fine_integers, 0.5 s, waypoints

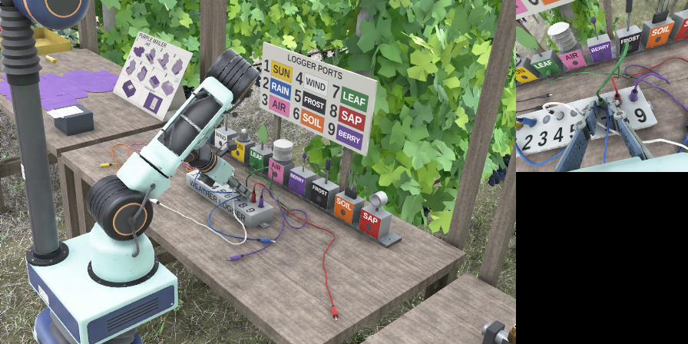R 550 226 74, 71 0 -71, 0 -100 0, 22. Base. Camera -454 -942 922, 60 66 -45, 75 -65 5
55015,22564,7378,29011,-45,12033,2237,0,0,0

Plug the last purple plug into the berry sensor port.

53841,22483,8023,29000,-46,12033,2269,1,0,0
